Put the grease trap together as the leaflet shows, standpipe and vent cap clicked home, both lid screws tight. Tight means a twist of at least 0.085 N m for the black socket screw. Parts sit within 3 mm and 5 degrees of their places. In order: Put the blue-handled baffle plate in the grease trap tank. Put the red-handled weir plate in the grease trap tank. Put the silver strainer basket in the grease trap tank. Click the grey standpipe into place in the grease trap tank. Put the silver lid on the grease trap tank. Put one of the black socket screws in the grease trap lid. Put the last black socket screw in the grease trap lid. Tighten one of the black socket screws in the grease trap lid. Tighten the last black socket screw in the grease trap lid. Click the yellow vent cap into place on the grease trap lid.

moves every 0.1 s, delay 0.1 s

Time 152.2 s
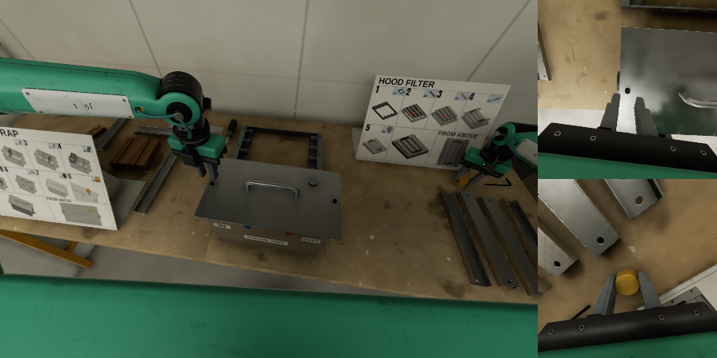C553 R678654360501600500421501561033e650571276 L463605334500600499595500470022e374532315 E503553

R497471499
R487457496
R472453493
R455461489500501501500e510483481
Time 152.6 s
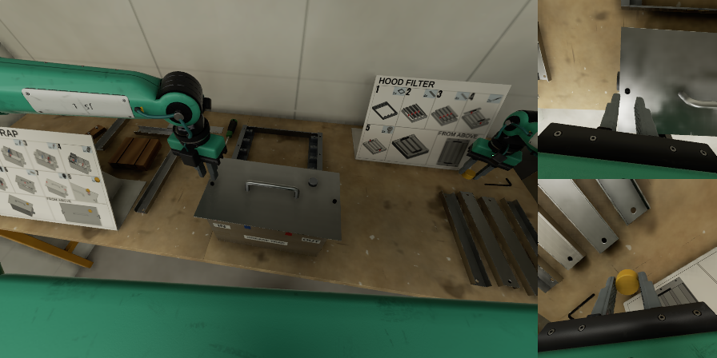C553 R673638359501600500421501561033e654564269 L462605334499600499595500470022e374532314 E503553

R442473486500501501500e508488484
R436480485e506491486
R435481485500501501500
R435481485
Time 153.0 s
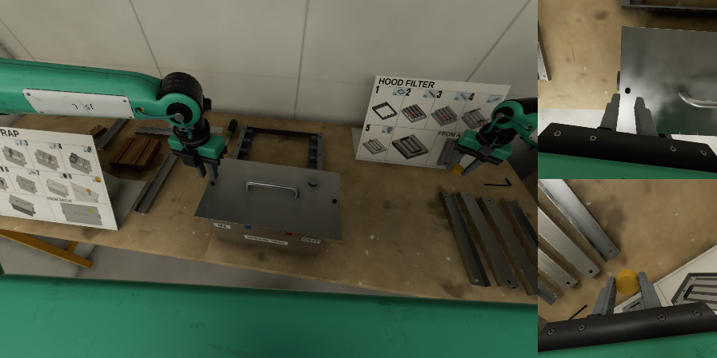C553 R651629355501600500421500562033e657560263 L463605334500600499595500470022e374532315 E503553

R435481485
R435481485
R435480485500501501500
R435481485e495496515
